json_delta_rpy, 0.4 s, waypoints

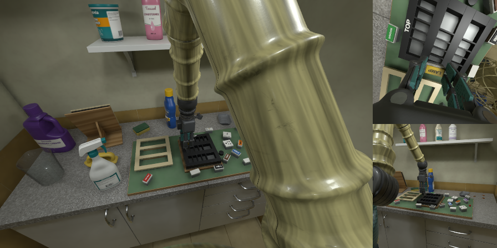R 663 -171 122, -1 1 -100, -100 -1 1, 44. Base. Head -15 38. Camera 134 -23 657, 76 -21 -61, -27 -96 0

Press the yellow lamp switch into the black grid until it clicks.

{"arm": {"position": {"x": 2.3, "y": -3.9, "z": -0.3}, "rotation": {"roll": -0.1, "pitch": -0.5, "yaw": -4.5}, "grip": 0.30}, "base": {"forward": -0.1, "left": 0.0, "turn_left": 0.0}}
